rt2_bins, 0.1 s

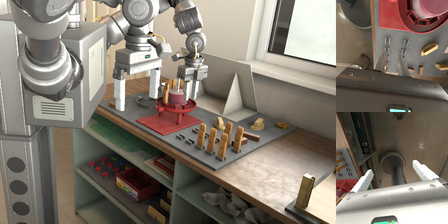R 300 -319 328, 1 0 -100, -58 -82 0, 110. L 460 131 188, 0 0 -100, 79 62 0, 28. Base. Camera 363 -1053 598, 1 93 -38, 100 2 8

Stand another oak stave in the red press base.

0 128 128 128 128 128 128 0 139 111 121 127 129 134 189 128 128 128
